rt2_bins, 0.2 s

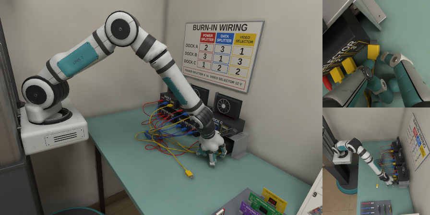R 653 -344 816, 53 -3 -85, -85 4 -53, 39, tips 0 28 99, 13 -4 147, 16 22 108, -16 22 108, -8 -8 149. Base. Camera 16 -758 1305, 56 75 -36, 81 -58 6

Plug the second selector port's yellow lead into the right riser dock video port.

0 127 128 129 128 128 128 193 128 128 128 128 128 128 128 128 128 128 128 128 128 128 128 128 128 128
